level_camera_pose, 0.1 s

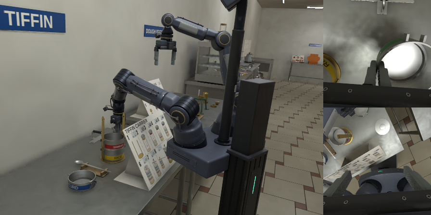R 27 146 1468, 0 100 0, 76 0 65, 110. L -233 606 1551, 0 100 0, 35 0 94, 5. Base. Camera 684, 2 26 96, 100 -7 0
R507537617500600500576500565110 L442652638500600500535500594005 B500500500

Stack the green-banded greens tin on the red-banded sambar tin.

L442640633500600500524500597000
